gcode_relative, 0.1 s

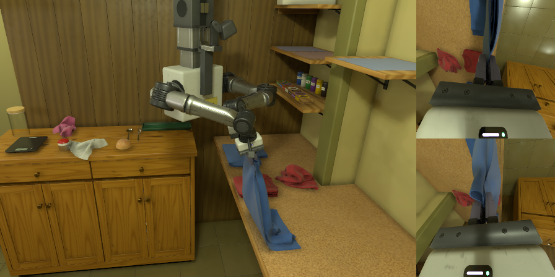R 640 -240 348, 7 28 -96, -54 -80 -28, 5. L 534 -166 347, 33 8 -94, -63 -73 -28, 5. Base. Camera 1304 -1105 891, -67 63 -39, 68 73 2

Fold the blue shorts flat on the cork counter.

T1 G91 G1 X1.2 Y2.8 Z6.4 A1.0 B-0.7 C0.0 S1.9
T2 G91 G1 X1.3 Y3.8 Z5.7 A1.0 B-0.7 C0.0 S0.0
